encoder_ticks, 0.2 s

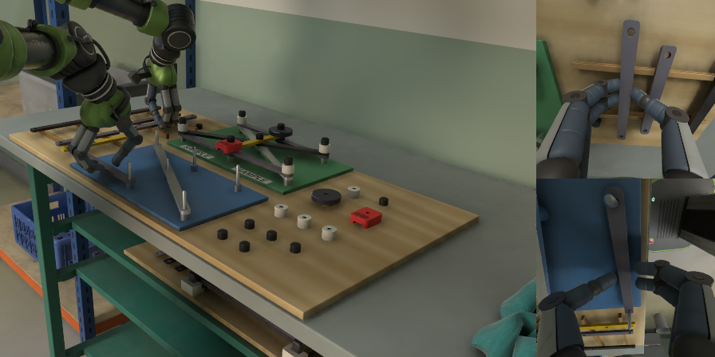R joints -40 -18 99 -29 -49 -124, 342 -38 36, 0 10 -99, -100 1 0, 21, tips 0 -20 129, 12 19 131, -12 19 131. L joints -14 32 36 -39 -82 -65, 600 165 33, 0 0 -100, 0 100 0, 10, tips 0 13 144, 12 -14 146, -12 -13 147. Torso joints 817. Base. Camera -155 -964 429, 65 66 -37, 72 -69 4
1588,1838,3176,1721,1490,636,21,0,-20,129,12,19,131,-12,19,131,1891,2410,2459,1601,1120,1304,10,0,13,144,12,-14,146,-12,-13,147,817,0,0,2048

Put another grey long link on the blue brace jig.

1593,1829,3213,1732,1464,619,22,0,-20,129,12,19,131,-12,19,130,1891,2406,2471,1601,1115,1299,0,0,-8,134,12,5,138,-12,6,137,817,0,0,2048
